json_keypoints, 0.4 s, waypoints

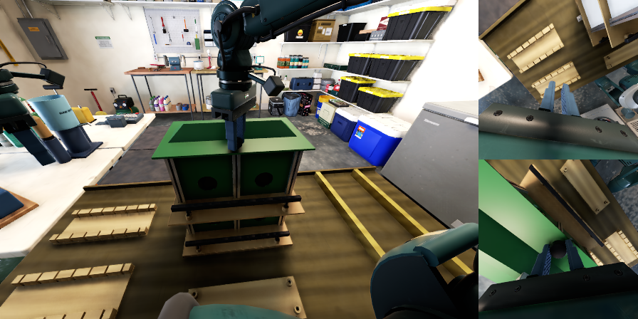R 435 -122 376, 0 0 -100, -71 70 0, 29. L 486 267 380, 0 -1 -100, -83 -56 0, 14. Base. Head -18 35. Camera 113 -26 561, 78 -25 -58, -30 -95 0
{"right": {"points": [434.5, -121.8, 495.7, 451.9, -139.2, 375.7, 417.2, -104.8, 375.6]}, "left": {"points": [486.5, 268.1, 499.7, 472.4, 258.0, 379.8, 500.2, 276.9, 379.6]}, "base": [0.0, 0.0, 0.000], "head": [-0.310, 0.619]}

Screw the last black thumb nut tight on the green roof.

{"right": {"points": [434.3, -122.6, 496.0, 466.4, -124.5, 376.1, 402.7, -121.4, 375.9]}, "left": {"points": [486.7, 267.6, 499.7, 472.6, 257.6, 379.8, 500.3, 276.5, 379.7]}, "base": [0.1, 0.0, 0.000], "head": [-0.308, 0.618]}
